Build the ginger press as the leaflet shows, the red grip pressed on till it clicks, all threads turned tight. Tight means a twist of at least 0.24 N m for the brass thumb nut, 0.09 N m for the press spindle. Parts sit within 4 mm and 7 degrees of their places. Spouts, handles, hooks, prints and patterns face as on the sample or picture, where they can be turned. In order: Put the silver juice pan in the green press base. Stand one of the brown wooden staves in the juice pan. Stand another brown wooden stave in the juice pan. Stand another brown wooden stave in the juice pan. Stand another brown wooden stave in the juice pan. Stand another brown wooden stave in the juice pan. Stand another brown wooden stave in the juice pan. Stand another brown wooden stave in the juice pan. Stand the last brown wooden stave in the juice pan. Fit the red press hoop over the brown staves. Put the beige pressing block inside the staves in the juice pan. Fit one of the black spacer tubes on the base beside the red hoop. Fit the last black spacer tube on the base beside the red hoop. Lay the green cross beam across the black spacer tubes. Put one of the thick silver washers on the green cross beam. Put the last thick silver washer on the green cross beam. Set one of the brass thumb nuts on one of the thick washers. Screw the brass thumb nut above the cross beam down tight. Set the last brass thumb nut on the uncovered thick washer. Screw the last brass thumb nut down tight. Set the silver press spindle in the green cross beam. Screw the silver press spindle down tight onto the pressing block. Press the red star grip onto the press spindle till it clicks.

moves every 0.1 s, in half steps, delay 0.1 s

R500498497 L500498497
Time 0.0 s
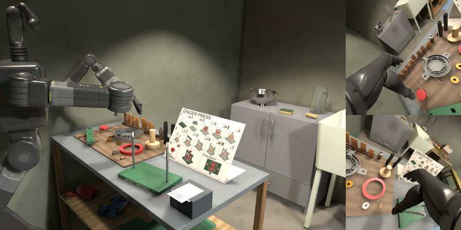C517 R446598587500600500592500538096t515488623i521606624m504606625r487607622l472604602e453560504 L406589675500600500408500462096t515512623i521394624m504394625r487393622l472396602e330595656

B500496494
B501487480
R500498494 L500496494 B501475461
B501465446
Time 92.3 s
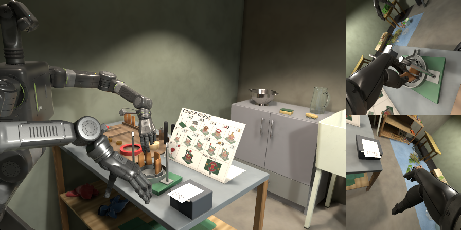C517 R471613425500600500600500496096t515488623i521606624m504606625r487607622l472604602e386552377 L473630544511599497487505599003t515463624i524445625m506445625r490457556l478458551e413565622

L513510501502500516500
L511512500500500514500
L504514501500500508500
L501514501
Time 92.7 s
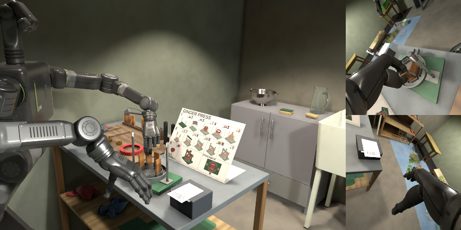C517 R471613425500600500600500496096t515488623i521606624m504606625r487607622l472604602e386552377 L475632544501600498486502599003t515463624i524445625m506445625r490457556l478458551e417567617

hold
L499502501
hold
hold
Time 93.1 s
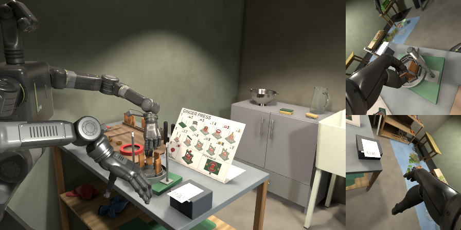C517 R471613425500600500600500496096t515488623i521606624m504606625r487607622l472604602e386552377 L476634544499600498486502599003t515463624i524445625m506445625r490457556l478458551e417568616

hold
Lt502485495i498507498m499507497
L499496501t501495498i499502499m500503499
Lt500501500i500499500m500499500
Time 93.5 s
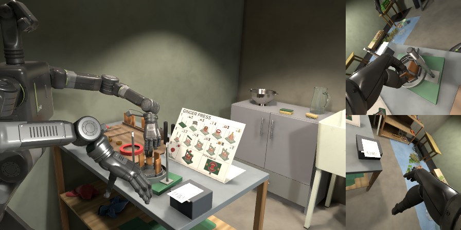C517 R471613425500600500600500496096t515488623i521606624m504606625r487607622l472604602e386552377 L476634544499600498486502599004t515463624i524445625m506444625r490457556l478458551e417568616

L499494501t500501500m500499500
L499486501t500501500i500498500m500498500
L497472503t500502500i500498500m500498500
L496444504t500506500i500494500m500494500r500501501l500501501e497468511
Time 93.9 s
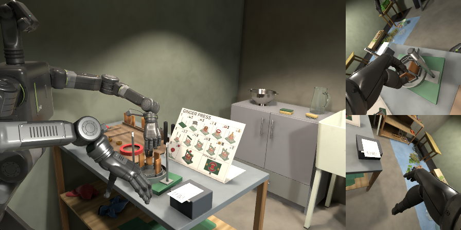C517 R471613425500600500600500496096t515488623i521606624m504606625r487607622l472604602e386552377 L476633544499600498486502599007t515465624i524443625m506443626r490457556l478458551e417567616

L495422511500496500500t500507500i500493500m500493500r500503503e496452518
L491420536501486499500t500505500r500502506l500501504
L482436565501476499500m500497500r500501504
L473458601501462499500r500500503l501501506
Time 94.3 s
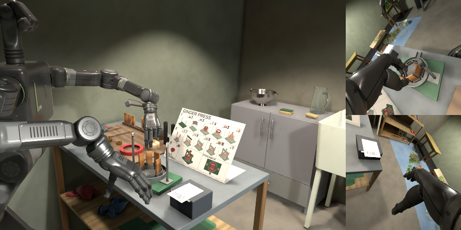C517 R471613425499600500600501496096t515488623i521606624m504606625r487607622l472604602e386552377 L475621546500600498483502599020t515471624i524436625m506436625r490460559l478460552e416560621

L467478624501452499500r500500502e406472584
L465490638501446499500r500500502l501501504e396472580
L465492638503446497500r500500502
L463494637504446498500r500500502
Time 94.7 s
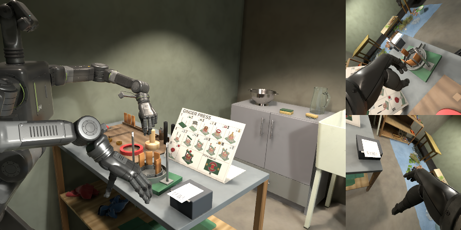C517 R471613426500600500600500496096t515488623i521606624m504606625r487607622l472604602e386552377 L469615569502600500454501589022t515472624i524435625m506435625r490460563l479461558e398553636

L465492635504448498500r500500502l500500501
L465492635503448497500r500500502
L466492637503448497500
L465494638503446497500
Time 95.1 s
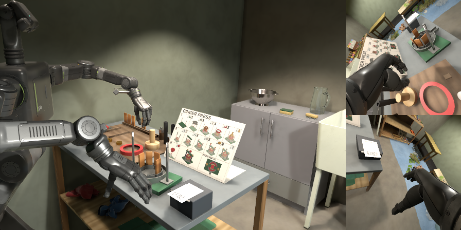C517 R471613425500600500600500496096t515488623i521606624m504606625r487607622l472604602e386552377 L462614596503600503425501566022t515472624i524435625m506435625r490460565l479461560e376552647

L466498637504446498500
L466506634503448500500
L468514632504448501500
L469522634504448501500
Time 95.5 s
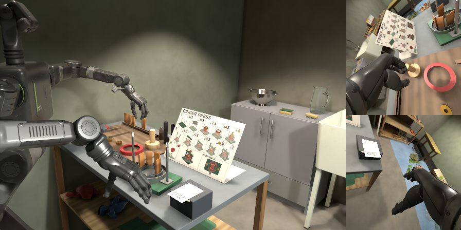C517 R471613425500600500600500496096t515488623i521606624m504606625r487607622l472604602e386552377 L454614627503600505405501530022t515472624i524435625m506435625r490460566l479461560e355552650

L472526631504448501500
L470530632504448501500
L468532632504448501500
L468532632504448501500
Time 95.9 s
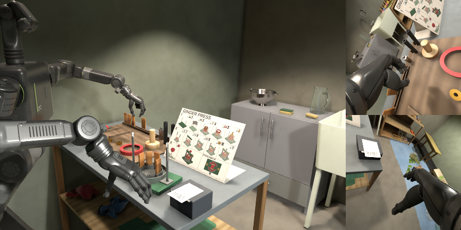C517 R471613425500600500600500496096t515488623i521606624m504606625r487607622l472604602e386552377 L449618650500600508400500499022t515472624i524435625m506435625r490460566l479461560e349552650

L469530631506448503500
L470528629506450503500
L470530629506450503500
L472530628504450501500e528502502
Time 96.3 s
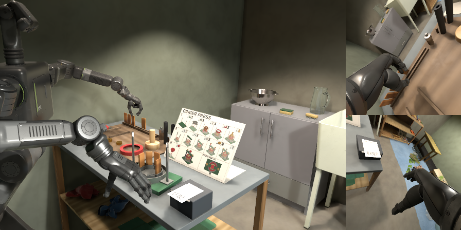C517 R471613426500600500600500496096t515488623i521606624m504606625r487607622l472604602e386552377 L442625677495599510407499464022t515472624i524435625m506435625r490460566l479461560e348552649

L474528619504452501500e538502501
L481518592506462500500e537502502
L489514561504476501500
L496504527503488500500
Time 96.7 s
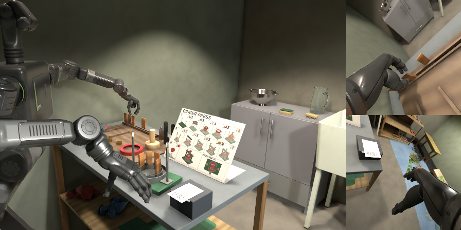C517 R471613426500600500600500496096t515488623i521606624m504606625r487607622l472604602e386551377 L436631700491599510423499436022t515472624i524435625m506435625r490460566l479461560e355553650

L499500510
hold
hold
hold
